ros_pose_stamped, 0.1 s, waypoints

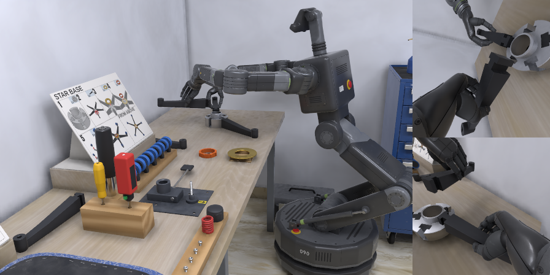R 610 105 61, -27 32 -91, 72 70 3, 27, tips 17 27 124, 21 70 125, 4 68 125, -12 66 121, -28 65 109. L 612 346 131, 48 29 -83, -51 86 1, 27, tips 17 -26 124, 21 -70 125, 4 -67 125, -12 -64 121, -27 -64 109. Base. Camera -627 1805 591, 58 -75 -32, -80 -60 -4
right_pose: {position: {x: 0.6105, y: 0.1048, z: 0.0614}, orientation: {x: -0.377, y: -0.900, z: -0.098, w: 0.194}}
right_gripper: {position: 0.0266}
right_thumb: {thumb_x: 0.0173, thumb_y: 0.0272, thumb_z: 0.1239}
right_index: {index_x: 0.0212, index_y: 0.0697, index_z: 0.1255}
right_middle: {middle_x: 0.0040, middle_y: 0.0680, middle_z: 0.1254}
right_ring: {ring_x: -0.0120, ring_y: 0.0658, ring_z: 0.1211}
right_little: {little_x: -0.0276, little_y: 0.0647, little_z: 0.1095}
left_pose: {position: {x: 0.6120, y: 0.3459, z: 0.1312}, orientation: {x: -0.251, y: 0.922, z: 0.082, w: 0.284}}
left_gripper: {position: 0.0271}
left_thumb: {thumb_x: 0.0175, thumb_y: -0.0263, thumb_z: 0.1241}
left_index: {index_x: 0.0209, index_y: -0.0700, index_z: 0.1254}
left_middle: {middle_x: 0.0041, middle_y: -0.0669, middle_z: 0.1254}
left_ring: {ring_x: -0.0120, ring_y: -0.0641, ring_z: 0.1212}
left_little: {little_x: -0.0274, little_y: -0.0643, little_z: 0.1090}
base: {forward: 0.0000, left: 0.0000, turn_left: 0.000}

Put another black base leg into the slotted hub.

right_pose: {position: {x: 0.6106, y: 0.1044, z: 0.0609}, orientation: {x: -0.379, y: -0.901, z: -0.096, w: 0.189}}
right_gripper: {position: 0.0120}
right_thumb: {thumb_x: 0.0184, thumb_y: 0.0579, thumb_z: 0.1113}
right_index: {index_x: 0.0207, index_y: 0.0538, index_z: 0.1211}
right_middle: {middle_x: 0.0039, middle_y: 0.0569, middle_z: 0.1214}
right_ring: {ring_x: -0.0126, ring_y: 0.0604, ring_z: 0.1201}
left_pose: {position: {x: 0.6123, y: 0.3458, z: 0.1311}, orientation: {x: -0.251, y: 0.922, z: 0.084, w: 0.283}}
left_gripper: {position: 0.0127}
left_thumb: {thumb_x: 0.0183, thumb_y: -0.0574, thumb_z: 0.1115}
left_index: {index_x: 0.0204, index_y: -0.0543, index_z: 0.1212}
left_middle: {middle_x: 0.0046, middle_y: -0.0553, middle_z: 0.1213}
left_ring: {ring_x: -0.0124, ring_y: -0.0605, ring_z: 0.1196}
base: {forward: 0.0008, left: -0.0007, turn_left: -0.001}
